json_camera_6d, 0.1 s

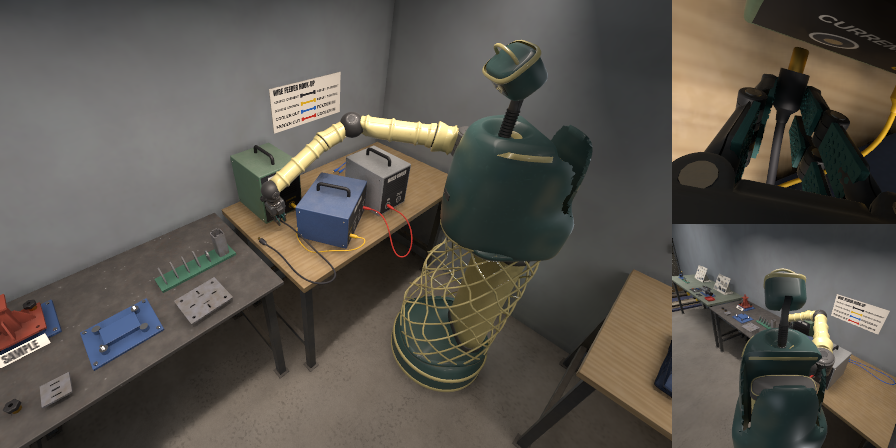R -289 -27 1672, 3 54 84, 74 -58 35, 24. Base. Camera 1124, 1 -77 -64
{"arm": {"position": [-0.289, -0.027, 1.672], "rotation": [-0.673, -0.613, 0.415, 0.739, -0.576, 0.348], "gripper": 0.024}, "base": [0.000, 0.000, 0.000]}

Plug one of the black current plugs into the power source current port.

{"arm": {"position": [-0.278, -0.040, 1.683], "rotation": [-0.692, -0.600, 0.400, 0.721, -0.602, 0.344], "gripper": 0.000}, "base": [0.000, 0.000, 0.000]}
